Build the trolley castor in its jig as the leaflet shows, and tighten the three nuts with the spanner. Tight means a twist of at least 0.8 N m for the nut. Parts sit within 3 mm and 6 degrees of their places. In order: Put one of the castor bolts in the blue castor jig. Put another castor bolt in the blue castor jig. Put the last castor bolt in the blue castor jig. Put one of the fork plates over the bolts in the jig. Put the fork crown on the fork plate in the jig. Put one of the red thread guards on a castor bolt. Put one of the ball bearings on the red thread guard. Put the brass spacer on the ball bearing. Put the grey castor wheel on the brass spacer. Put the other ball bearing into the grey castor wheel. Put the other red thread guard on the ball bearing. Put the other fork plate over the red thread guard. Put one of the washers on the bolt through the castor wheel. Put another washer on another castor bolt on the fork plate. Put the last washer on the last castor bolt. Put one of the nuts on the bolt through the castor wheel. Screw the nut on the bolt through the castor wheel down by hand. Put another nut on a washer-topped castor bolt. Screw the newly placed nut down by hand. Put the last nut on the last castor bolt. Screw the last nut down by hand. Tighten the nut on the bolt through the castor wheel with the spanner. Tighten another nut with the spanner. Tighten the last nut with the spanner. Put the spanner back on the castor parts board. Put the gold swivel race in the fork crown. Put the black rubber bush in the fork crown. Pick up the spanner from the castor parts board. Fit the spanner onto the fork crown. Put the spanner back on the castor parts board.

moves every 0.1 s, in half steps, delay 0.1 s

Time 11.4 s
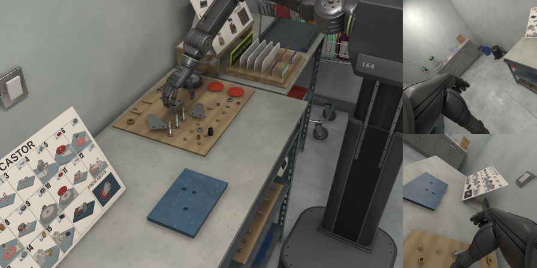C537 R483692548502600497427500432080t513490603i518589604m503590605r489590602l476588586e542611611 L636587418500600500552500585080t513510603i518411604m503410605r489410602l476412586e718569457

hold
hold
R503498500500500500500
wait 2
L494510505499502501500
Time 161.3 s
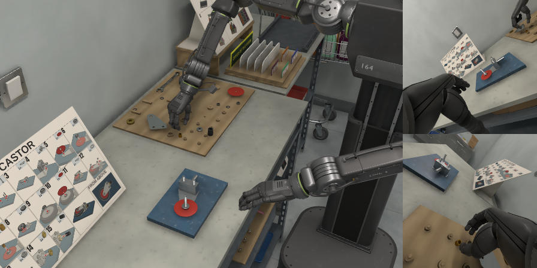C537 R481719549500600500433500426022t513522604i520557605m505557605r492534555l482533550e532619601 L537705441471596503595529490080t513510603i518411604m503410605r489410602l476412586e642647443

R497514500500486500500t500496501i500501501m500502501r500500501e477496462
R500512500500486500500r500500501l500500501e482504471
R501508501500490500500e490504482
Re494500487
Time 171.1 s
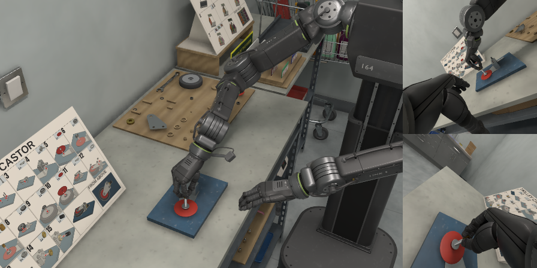C537 R489715462492600498428493431003t512529605i520542605m505548606r492534552l482533547e532667551 L537705441471596503595529490080t513510603i518411604m503410605r489410602l476412586e642646443

R503530500
R504532502
R504526502
R504518502
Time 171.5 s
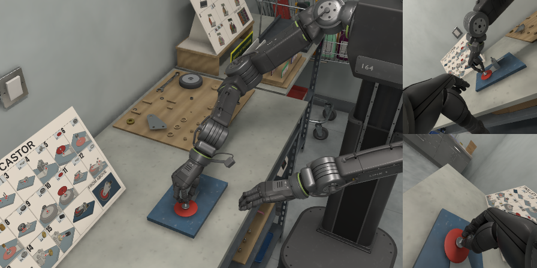C537 R489720462492600497428493431003t512529605i520542605m505548606r492534552l482533547e534669550 L537705441471596503595529490080t513510603i518411604m503410605r489410602l476412586e642646443

R503508500
hold
hold
hold
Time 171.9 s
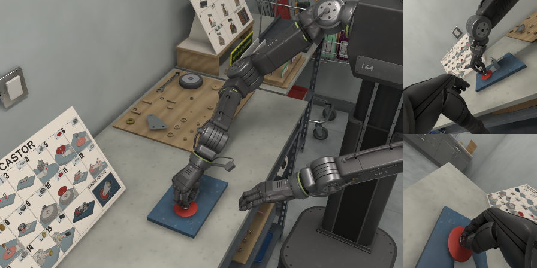C537 R489723462492600497428493431003t512529605i520542605m505548606r492534552l482533547e534670549 L537705441471596503595529490080t513510603i518411604m503410605r489410602l476412586e642646443

Rt500502500m500497499
Rt500501500m500499500
Rt500499500i500501500m500501500
Rt500498500i500502500m500502500
R504498502i500503500m500503499
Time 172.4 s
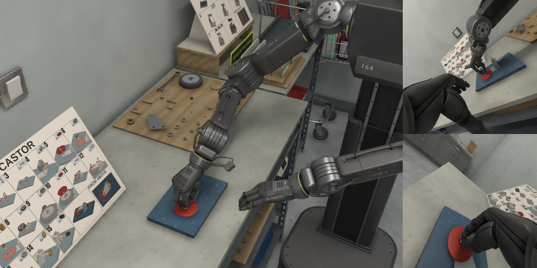C537 R489723461492600497428493431005t512528605i520542605m505549607r492534552l482533547e535670549 L537705441471596503595529490080t513510603i518411604m503410605r489410602l476412586e642646443

Rt500497499i500504500
Rt500493499i500512500m500507499r500500501l500500501
Ri500512500m500507499r500500502
Rt500496500r500499502l500500501
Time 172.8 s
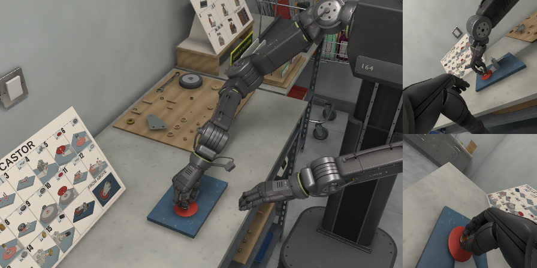C537 R489723462492600497428493431013t512524604i520548605m505553606r492534552l482533547e535670550 L537705441471596503595529490080t513510603i518411604m503410605r489410602l476412586e642646443

Ri500504500m500502500r500500502l500500501
Rl500500501
Rr500500501l500500502
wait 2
R503478500
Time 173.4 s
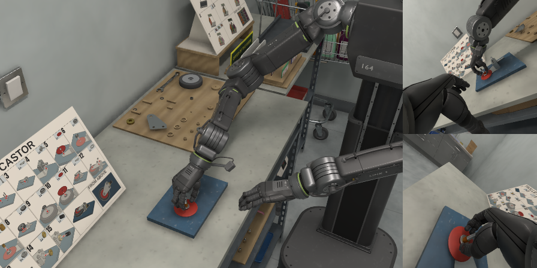C537 R489723462492600497428493431025t512520604i520557605m505558605r492534555l482533550e535670550 L537705441471596503595529490080t513510603i518411604m503410605r489410602l476412586e642646443

R503456503
R502426506
R505412517500502500500
R505428560501504499500
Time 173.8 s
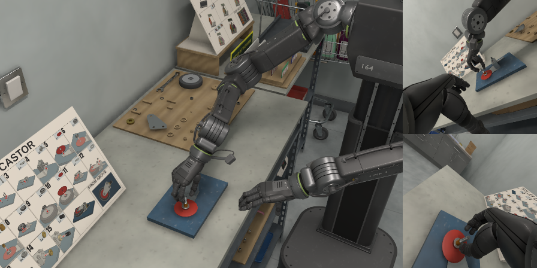C537 R489715462492600497428492431025t512520604i520557605m505558605r492534555l482533550e533668551 L537705441471596503595529490080t513510603i518411604m503410605r489410602l476412586e642646443

R503458609501506499500
R502486645500508497500e483448635
R503498657500508497500
R506504660502508496500
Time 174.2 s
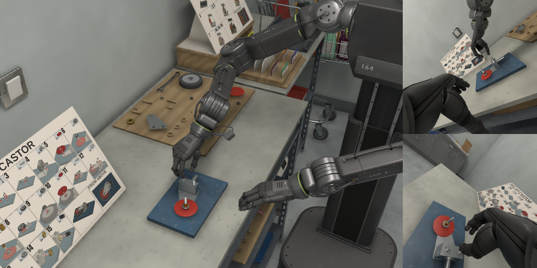C537 R489708481492600497425493434025t512520604i520557605m505558605r492534555l482533550e529661567 L537705441471596503595529489080t513510603i518411604m503410605r489410602l476412586e642646443

R506508658502508496500
R504508656503508497500
R503508655501508499500
R502506653500508497500e490304509
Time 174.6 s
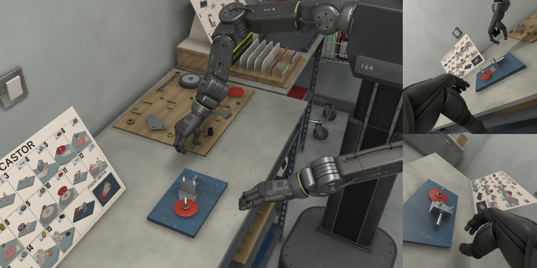C537 R488709509493600498422493438025t512520604i520557605m505558605r492534555l482533550e528641590 L537705441471596503595529490080t513510603i518411604m503410605r489410602l476412586e642646443

R503504657502508496500e503334497
R503502663502508493500e520386514
R505504669503510495500e532426533
R507508668503510495500
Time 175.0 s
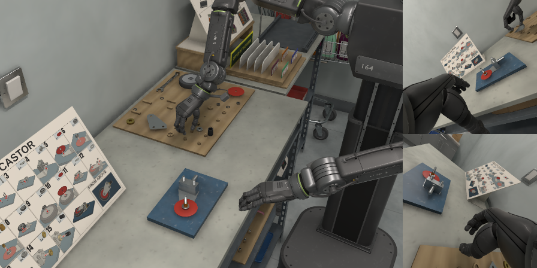C537 R488710535494600498419494442025t512520604i520557605m505558605r492534555l482533550e528611592 L537705441471596503595529490080t513510603i518411604m503410605r489410602l476412586e642646443

R507510668502510496500
R504510665502508496500
R505508663503508497500
R506508660503510497500
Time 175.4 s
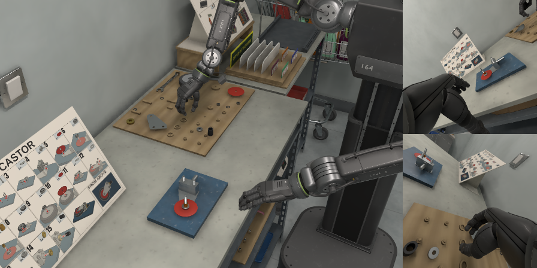C537 R488712564496600499416496446025t512520604i520557605m505558605r492534555l482533550e536606603 L537705441471596503595529489080t513510603i518411604m503410605r489410602l476412586e642646443

R504508659503510497500
R503508657500510497500
R506508658500510497500
R507508656500510497500
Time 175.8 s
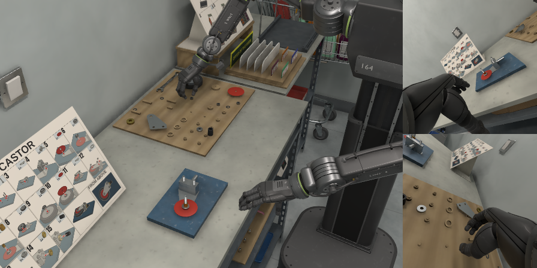C537 R487713592497600500413497451025t512520604i520557605m505558605r492534555l482533550e552612620 L537705441471596503595529490080t513510603i518411604m503410605r489410602l476412586e642646443

R506508658500508497500
R506504655500508497500
R506504652500508497500
R506508636501508499500
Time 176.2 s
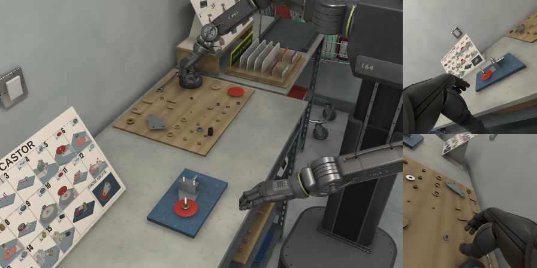C537 R488714620499600500411499455025t512520604i520557605m505558605r492534555l482533550e569628629 L537705441471596503595529490080t513510603i518411604m503410605r489410602l476412586e642647443

R506516615501508499500
R505528581e491562484
R503536548
R500528521
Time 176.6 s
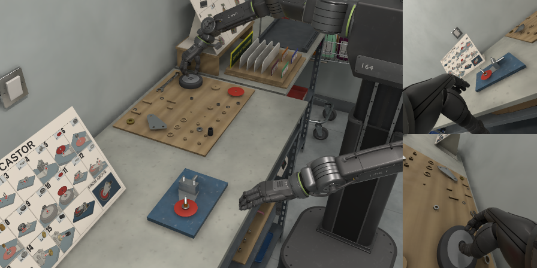C537 R488718639500600499409500459025t512520604i520557605m505558605r492534555l482533550e570639628 L537705441471596503595529490080t513510603i518411604m503410605r489410602l476412586e642647443

hold
hold
hold
Ri500501500
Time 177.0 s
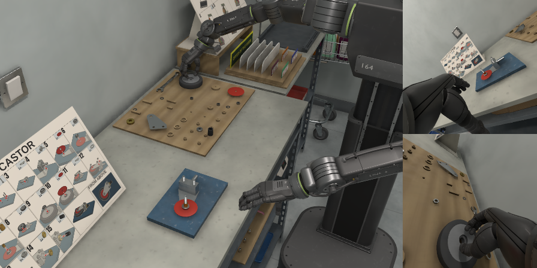C537 R488721641500600500409500459025t512520604i520557605m505558605r492534555l482533550e569644626 L537705441471596503595529490080t513510603i518411604m503410605r489410602l476412586e642647443

Rt500495501i501509501m501503500r500500501
Rt500478501i500525499m500516501r499501513l501498505
Rt500460493i499541491m500531497r497519535l499505524
Rt500460487i497537487m498542488r496554538l495534537
Rt499470484i498527486m498535485r497569519l489566519
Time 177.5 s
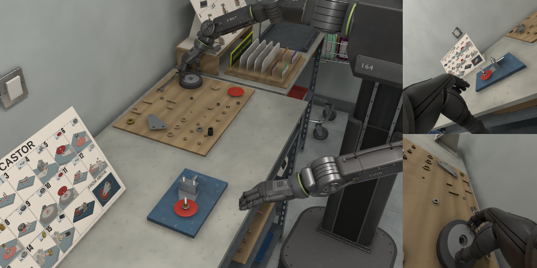C537 R488721641500600500409500459067t512499605i520583604m505575606r491536573l483531559e569644626 L537705441471596503595529490080t513510603i518411604m503410605r489410602l476412586e642647443

Rt500485489r500551499l493563496
Rt501494494m500509494r502523493l495538481
Rm500503498r501512493l502511490
R503500500t501502502i500497503m500498503r501501501l503499500
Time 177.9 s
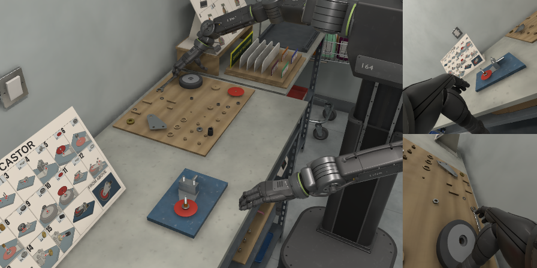C537 R488721641500600500409500459080t512469590i518610590m503610591r489603592l473601575e569644626 L537705441471596503595529490080t513510603i518411604m503410605r489410602l476412586e642647443

R504510499t500504504i500495504m500495504r500498503
R506520498t500504504i500494504m500495504
R504528496t500504503i500496503m500496503
R503530497t500501501i500499501m500499500
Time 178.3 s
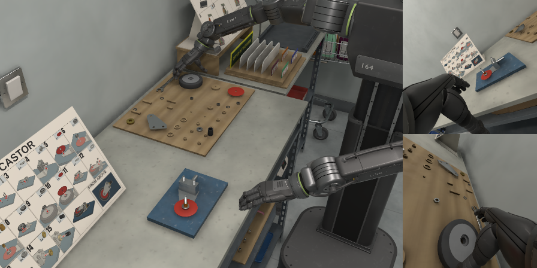C537 R488723640500600500409500459080t513472593i518605594m503606595r490605593l476598578e569645626 L537705441471596503595529490080t513510603i518411604m503410605r489410602l476412586e642647443

R503524497t500509505i500494503m500497501
R501518499500502500500t500501500i500499500m500499500
R501512499t500506503i500496502m500497502
R501510501t500497499i500503499m500500501
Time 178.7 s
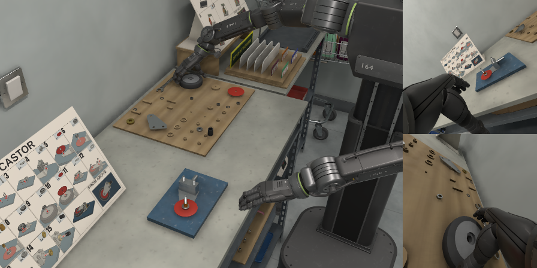C537 R488728640500600500409500459080t513478596i518600596m504603596r489604594l476598578e567648624 L537705441471596503595529490080t513510603i518411604m503410605r489410602l476412586e642647443

Rt500502501i499500500
Rt500497498i500502499
hold
hold
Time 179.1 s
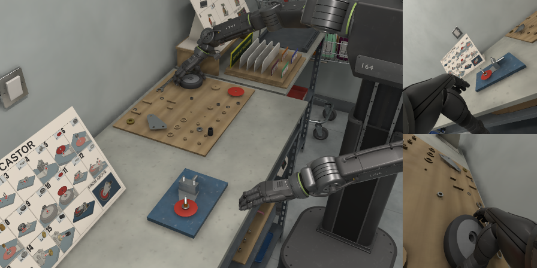C537 R488729640500600500408500460080t513476595i518602596m504603597r489604594l476598577e567650623 L537705441471596503595529490080t513510603i518411604m503410605r489410602l476412586e642647443

hold
Rt500501501i500498502m500497502r500496502l500497502
Rt500503502i500496503m500495503r500494504l500495504
Rt500503502i500495503m500495503l500495504
Rt500503502i500494503m500495503r500495503l500494505
Rt500503502i500495503m500496503r500495503l500493505
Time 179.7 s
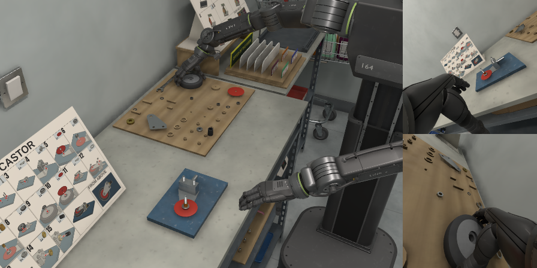C537 R488729640500600500408500460080t513479597i518598599m504598600r490599597l477591584e567650623 L537705441471596503595529490080t513510603i518411604m503410605r489410602l476412586e642647443

Rt500503502m500496503r500495503
Rt500504502i500497502m500496503r500495503
Rt500504502i500497502m500495503r500495502l500496502
Rt500499500i500501500m500494502r500495502l500496502
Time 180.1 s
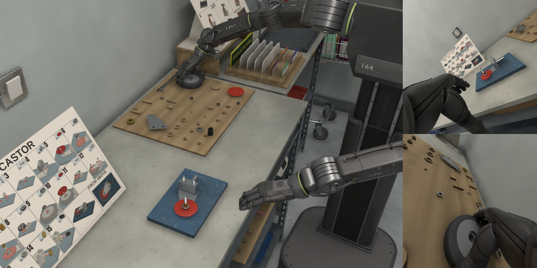C537 R488729640500600500408500460080t513482599i518595601m504594604r490592601l477583588e567650623 L537705441471596503595529490080t513510603i518411604m503410605r489410602l476412586e642647443

Rt500503501i500498501m500498500l500504498
Rt500511503i500493502m500497500l500506497
Rt500518505i500490503m500496500
Rt499517504m500494501r500497501
Ri499491503m500493501l500499500
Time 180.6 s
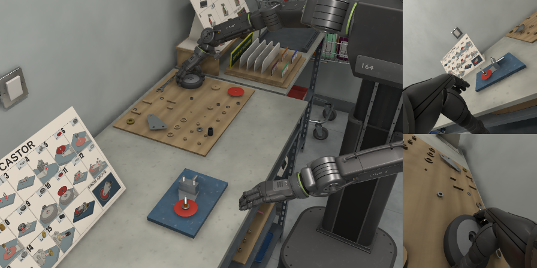C537 R488729640500600500408500460080t514485601i518593602m504593604r489591602l477587586e567650624 L537705441471596503595529490080t513510603i518411604m503410605r489410602l476412586e642647443

R501498499t498514503
R500486497m500492501l500501499
R500470494l500504498
R501450483
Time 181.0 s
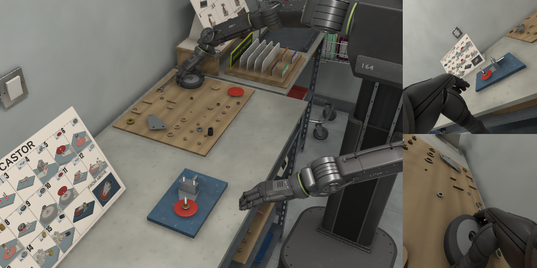C537 R488729640501600500408501460080t514486601i518594601m503594604r489591602l477586586e567649624 L537705441471596503595529490080t513510603i518411604m503410605r489410602l476412586e642647443

R502440463
R502450424t497513503i500490503r501495501l500499501
R503470385
R500484358
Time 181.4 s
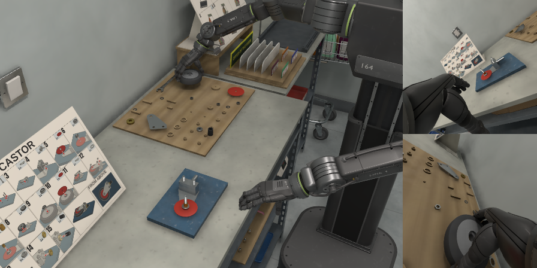C537 R487720634500600501408501460080t513486601i518593602m503594604r489591602l477589585e570639628 L537705441471596503595529490080t513510603i518411604m503410605r489410602l476412586e642647443

R501490347499500501500
R501486344
R504484344
R504486344497498500500
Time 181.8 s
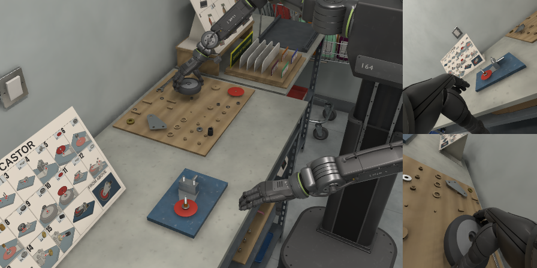C537 R487717608499600501408500460080t513485601i518593602m503593604r489591602l477588585e561622626 L537705441471596503595529490080t513510603i518411604m503410605r489410602l476412586e642647443

R505492346
R507496347
R508498349
R509498350
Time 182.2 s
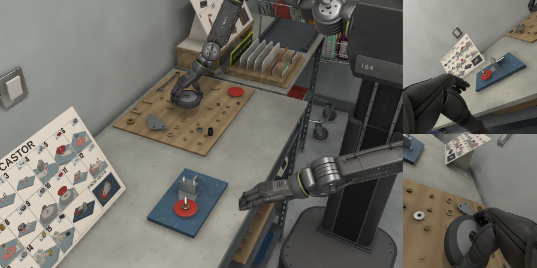C537 R486715581499600500408499460080t513485601i518593602m503593604r489591602l477588585e541608610 L537705441471596503595529490080t513510603i518411604m503410605r489410602l476412586e642646443

R507496350t497513503i498492503m501492502l500499501
R505490352
R502486351
R502484349
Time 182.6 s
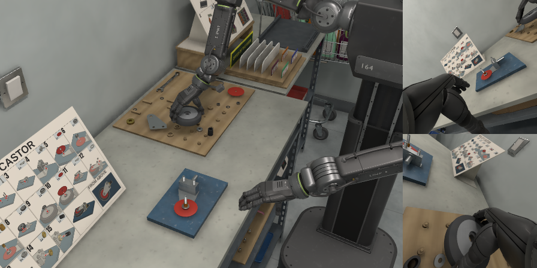C537 R487715554499600501408500460080t512485601i518593602m503593604r489591602l477588586e531608597 L537705441471596503595529490080t513510603i518411604m503410605r489410602l476412586e642646443

R503484346
R503484346
R500486348t498512502i499491503r502495501
R500486348
